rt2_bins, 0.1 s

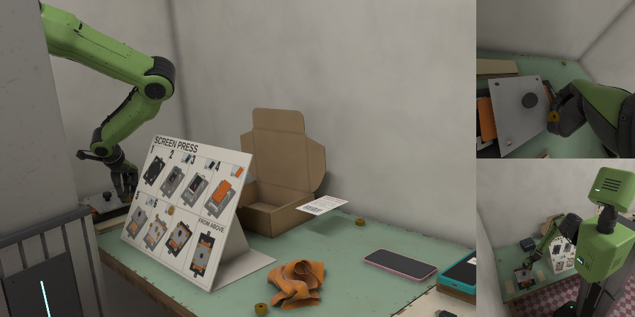R 217 -465 50, -4 4 -100, 46 -89 -5, 24, tips 15 28 124, 24 65 125, 7 68 125, -10 43 56. Base. Camera -1057 348 528, 67 -70 -26, -74 -67 -10

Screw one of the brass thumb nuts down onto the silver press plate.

0 128 128 128 132 130 170 194 128 128 128 128 128 128 128 128 128 128 128 128 128 128 128
